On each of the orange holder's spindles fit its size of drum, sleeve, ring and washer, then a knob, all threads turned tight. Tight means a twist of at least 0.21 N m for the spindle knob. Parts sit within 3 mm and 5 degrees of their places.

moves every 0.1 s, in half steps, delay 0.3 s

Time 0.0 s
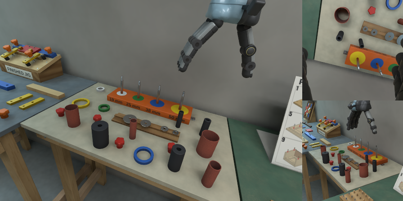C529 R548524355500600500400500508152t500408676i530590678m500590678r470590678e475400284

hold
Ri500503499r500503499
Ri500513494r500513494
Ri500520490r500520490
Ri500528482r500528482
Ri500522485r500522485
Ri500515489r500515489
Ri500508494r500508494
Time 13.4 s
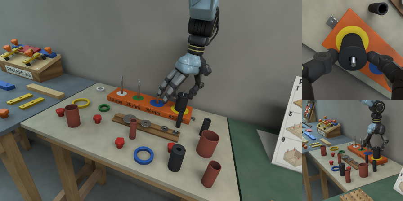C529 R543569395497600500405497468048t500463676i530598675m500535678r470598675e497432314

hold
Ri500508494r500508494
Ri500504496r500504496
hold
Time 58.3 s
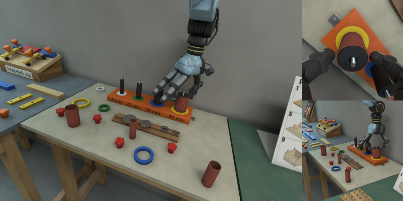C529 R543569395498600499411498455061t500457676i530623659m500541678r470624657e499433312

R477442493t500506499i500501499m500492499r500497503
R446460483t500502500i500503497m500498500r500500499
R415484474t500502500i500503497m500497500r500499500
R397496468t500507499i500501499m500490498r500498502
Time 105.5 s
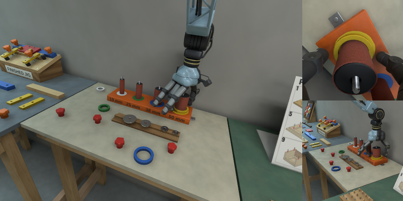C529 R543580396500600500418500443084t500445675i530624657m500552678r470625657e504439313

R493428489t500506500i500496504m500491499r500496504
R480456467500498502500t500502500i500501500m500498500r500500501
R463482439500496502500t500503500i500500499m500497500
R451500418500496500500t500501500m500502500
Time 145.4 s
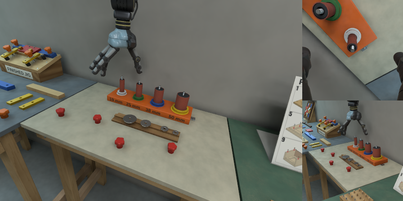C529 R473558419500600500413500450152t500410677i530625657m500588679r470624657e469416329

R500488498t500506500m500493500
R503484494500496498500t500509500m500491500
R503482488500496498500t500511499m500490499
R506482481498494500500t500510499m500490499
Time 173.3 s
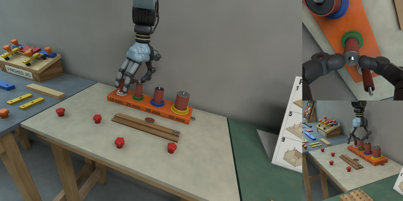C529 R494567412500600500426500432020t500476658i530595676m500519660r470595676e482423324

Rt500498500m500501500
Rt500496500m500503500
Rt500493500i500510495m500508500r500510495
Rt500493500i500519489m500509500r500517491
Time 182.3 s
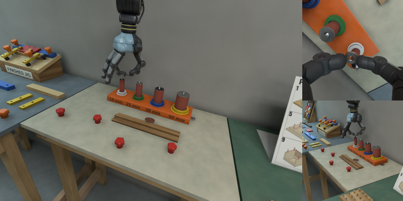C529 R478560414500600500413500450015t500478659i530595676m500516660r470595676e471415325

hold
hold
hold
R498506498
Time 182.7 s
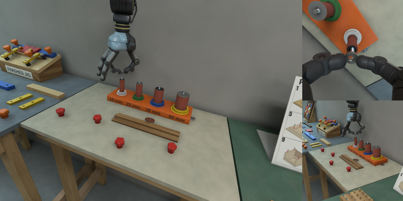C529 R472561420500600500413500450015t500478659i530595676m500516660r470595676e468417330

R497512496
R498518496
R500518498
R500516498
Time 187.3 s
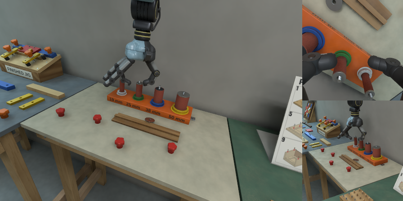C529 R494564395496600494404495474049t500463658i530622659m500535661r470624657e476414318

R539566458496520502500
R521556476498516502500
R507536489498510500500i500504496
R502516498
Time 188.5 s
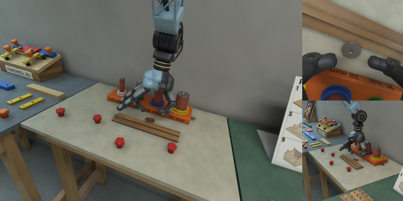C529 R510583378491599489400491499049t500463658i530622659m500535661r470624657e488424317

R500528500
R498522500
R500516500
R500510500
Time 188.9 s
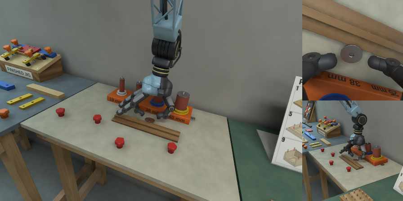C529 R509589378491599489400491500049t500463658i530622659m500535661r470624657e490428320

hold
hold
Rt500502500i500503498m500498500
Rt500505500m500495500
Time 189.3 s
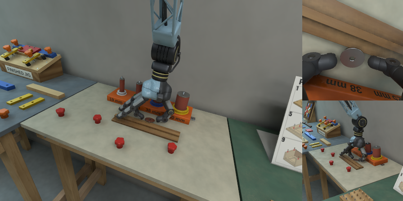C529 R509593378491599489400491499049t500463658i530622659m500535661r470624657e491430322

hold
Rm500495500
Rt500503500m500495500
R500500500t500506500m500495500
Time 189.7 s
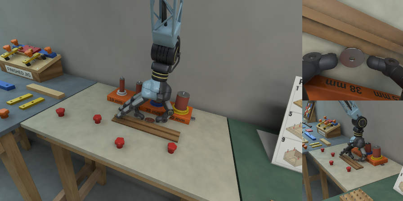C529 R509593378491599489400491499044t500465658i530624658m500532660r470624657e491430322

Rm500495500
Rt500501500m500495500
Rt500501498i500499501m500495498r500499501
Rt500502498i500494505m500494497r500495505
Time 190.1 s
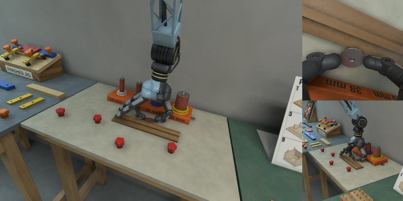C529 R509593378491599489400491499034t500469659i530625657m500527660r470624657e491430322

Rt500504498i500493506m500494497r500493506
Ri500492506r500493506
Ri500492506m500494498r500495504
Rt500505498i500492506m500493497r500494504
Ri500493505m500492497r500495504
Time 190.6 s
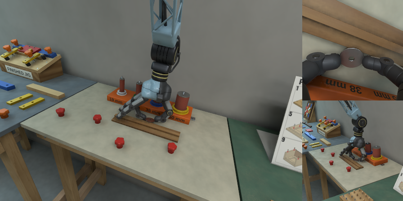C529 R509593378491599489400491499033t500469658i530620660m500525660r470621660e491430322

Rt500506498i500492505m500491497r500494504
R500498500i500493504m500490496r500493504
R500492500t500507497i500493504r500495503
R500484500i500493504m500489495r500494504
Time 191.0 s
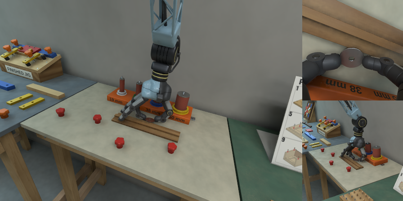C529 R509593378491599489400491499033t500469658i530612667m500525660r470614666e491430322

R500474500500498500500t500508497i500493504m500488495r500492504
R500460504502494500500i500493503
R503444510506486499500
R507426525510478497500i500496502r500494503
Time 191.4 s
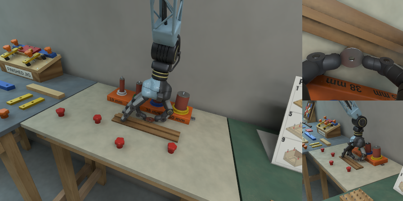C529 R509592378491599489400491499033t500470658i530603672m500525660r470607670e491429321

R513410542513472495500
R515402558515468496500
R520404569514466498500
R521418575516468498500
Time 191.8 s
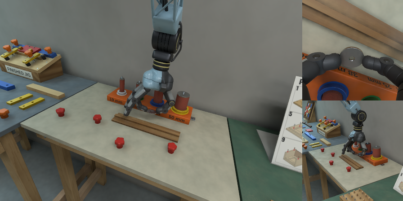C529 R510581380493599492401492490032t500470658i530596675m500525660r470599674e488423316

R523438575514472498500
R516468564512476499500
R513500544510482501500
R507520523506490501500
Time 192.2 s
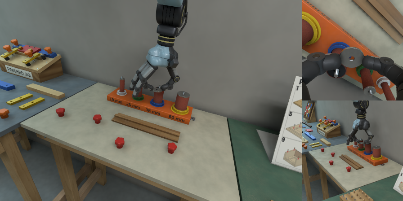C529 R514562394496600502406497467032t500470658i530595676m500525660r470595676e486417310

hold
hold
hold
hold
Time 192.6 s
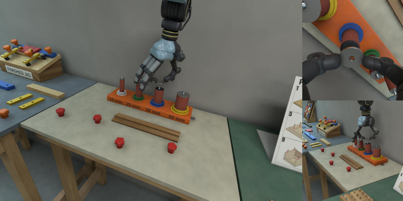C529 R517560403495600507411499455032t500470658i530595676m500525660r470595676e490421311

R502508500
R502514502
R502518500
R502516500
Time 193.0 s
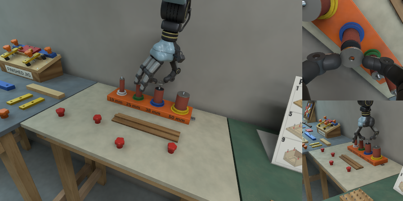C529 R516561404496600508411499455032t500470658i530595676m500525660r470595676e490421311

R500514500
R500512500
hold
hold
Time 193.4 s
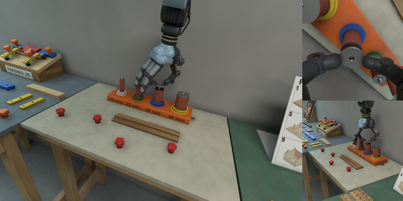C529 R517564404495600508411499455032t500470658i530595676m500525660r470595676e491423312

hold
R500500500
hold
R500504500
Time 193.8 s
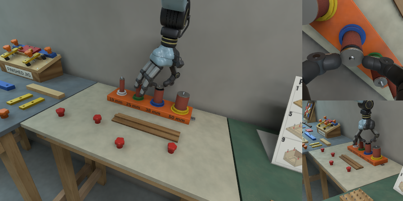C529 R517565404496600508411500455032t500470658i530595676m500525660r470595676e491424313

R502508500
R502512500
R502510500
R502508500t500504498m500494497
R502504500t500499500m500499500
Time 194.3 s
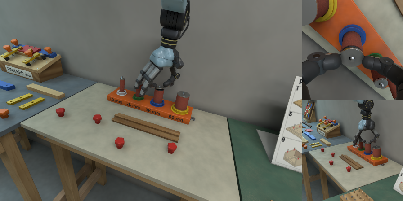C529 R517566404495600508411499455032t500470658i530595676m500525660r470595676e491424313

Rm500501500
Rt500498500
Rm500501500
Rt500498500m500501500
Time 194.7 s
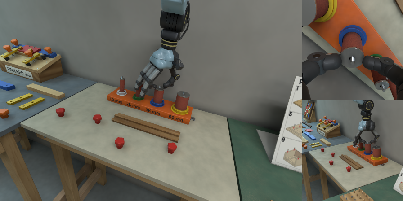C529 R517567404495600508411499455033t500470658i530595676m500526660r470595676e492425313

Rt500495500i500502499m500506500r500502499
Rt500492502i500515492m500511502r500515492
Rt500493503i500517491m500511504r500517491
R498498500i500519488m500506503r500516490
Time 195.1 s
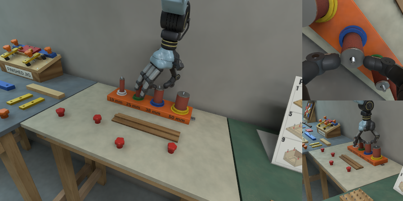C529 R517568404495600508411499455036t500468658i530595676m500527660r470595676e492425313

Rt500498501i500515489m500501501r500516489
Ri500512490r500513490
R500500500i500509493r500510492
hold
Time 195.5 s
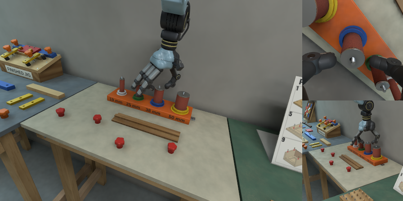C529 R517568404495600508411499455053t500461661i530613666m500538663r470612667e492425313

Rr500504496
hold
hold
R500490500r500504496
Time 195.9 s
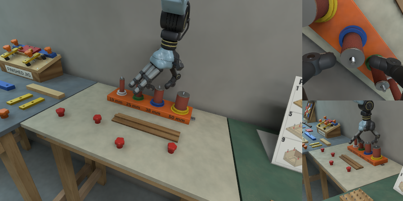C529 R517568404496600508411499455053t500461661i530625657m500537663r470622660e492425313

R500480500
R500474500r500503497
R500478500
R500486500
hold
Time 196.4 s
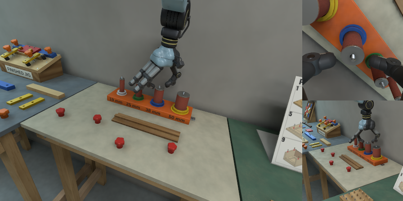C529 R517565404496600508411500455052t500461660i530625657m500537663r470622660e491424313

Rr500503497
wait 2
Rt500498503i500498501m500502502r500502498
Rt500487511i500491507m500513510r500495503
Rt500469517i500482513m500533516r500488508
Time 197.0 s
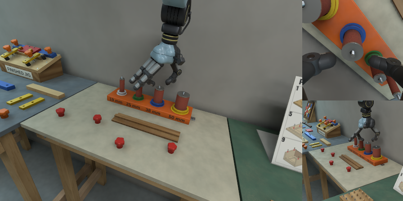C529 R517563404496600508411500455053t500461660i530625657m500537663r470620661e490423312

Rt500456514i500472517m500543513r500478513
Rt500460506i500474515m500538506
Rr500491504
Rt500487498m500509499r500500499
Ri500497501m500503499r500504497
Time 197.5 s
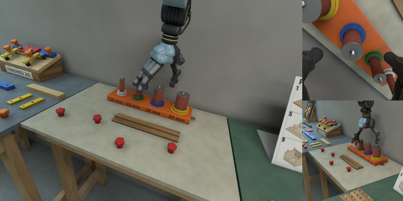C529 R517563404496600508411500455124t500427678i530603672m500575679r470599676e490423312

Rt500497499
R500498500t500502500i500496500m500497500r500498498
R500494498t500507499i500493500m500493500r500494497
R500488496t500509500i500490500m500490500r500491498
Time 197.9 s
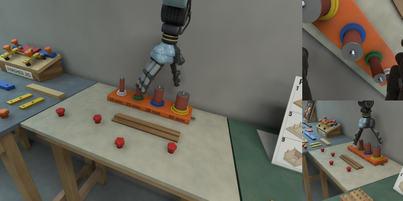C529 R517563404496600508411500455152t500408676i530591678m500589678r470589681e490423312

R501484492t500510499i500490499m500490499r500493497
R502484486500500498500t500509500i500490500m500490500r500494499
R502484480t500508500i500490500m500489500r500492500
R501486474t500507500i500489500m500489500r500491500
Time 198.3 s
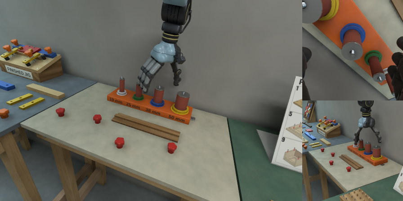C529 R517561404496600508411500455142t500415676i530581678m500581678r470581679e490422311

R504488468498500500500t500507500i500488500m500488500r500489500
R506492463t500507499i500489500m500489500r500489499
R507496459498502498500t500507499i500489500m500489500r500489500
R505498456t500507499i500489500m500489500r500489500
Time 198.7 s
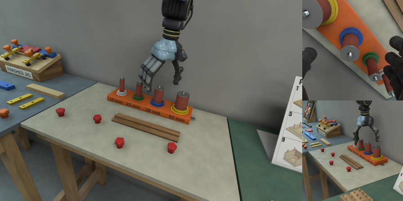C529 R518558399497600508411501455120t500425677i530569678m500568678r470571678e489419308

R507500457t500508500i500488500m500488500r500489500
R507502457t500509500i500488500m500488500r500488500
R507504457498502500500t500510500i500488500m500488500r500488500
R505504458498502498500t500511500i500488500m500488500r500488500
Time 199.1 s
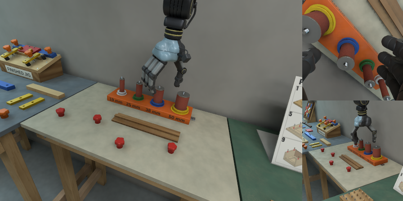C529 R519557392498600507410501456101t500432676i530557678m500556678r470560678e487415303

R505506458t500511500i500488500m500488500r500488500
R507508457498500498500t500510500i500488500m500488500r500488500
R509508457t500510500i500495500m500495500r500488500
R507506459498502500500t500511500i500495500m500495500r500495500
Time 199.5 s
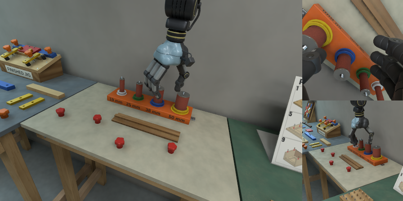C529 R520558382499600507410502456074t500443676i530542678m500541678r470544678e487412299

R505508458498502500500t500512500i500497500r500495500
R507510457498502498500t500512500
R507510457t500504500i500499500r500499500
R505510458t500503499i500497499m500498499r500497499
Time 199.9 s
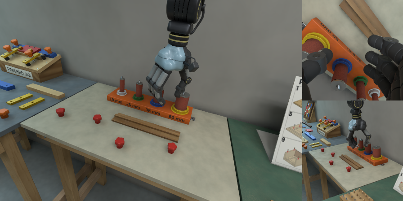C529 R522560374499600506410502457055t500454676i530533678m500532678r470533678e486410295

R507512459498500500500t500502500i500499500m500499500r500499500
R507514459498502498500t500505500m500500501
R507514461498502498500m500501500
R505512460t500501500m500499500r500499500
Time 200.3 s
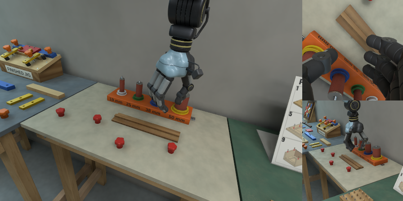C529 R523562365501600505409503458045t500462676i530530678m500530678r470531678e486409291

R507514459498500498500t500505499i500497499m500497499r500497499
R507516459t500502500i500501500m500501500r500501500
R505518460498502498500i500501500m500501500r500501500
R506518463
